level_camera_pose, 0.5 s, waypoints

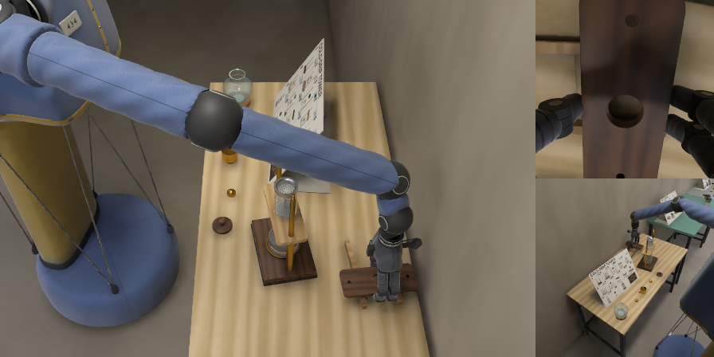R 299 1362 839, 0 100 0, 12 0 -99, 74, tips 0 -48 176, 15 48 178, -15 48 178. Base. Camera 1421, 0 75 66, 100 -1 0
R575841460500600500512500401074t500500500i500500500m500500500 B500500500

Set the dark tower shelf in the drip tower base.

R562810469499600500454500411059t500527495i500478497m500479497
